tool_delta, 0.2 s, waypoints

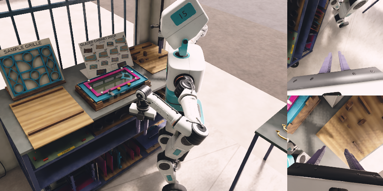R 184 956 1864, 0 100 0, 21 0 98, 80. L 31 956 915, 0 100 0, 95 0 -30, 27. Base. Camera 1123, 3 61 79, 100 -4 0

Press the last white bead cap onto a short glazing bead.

done
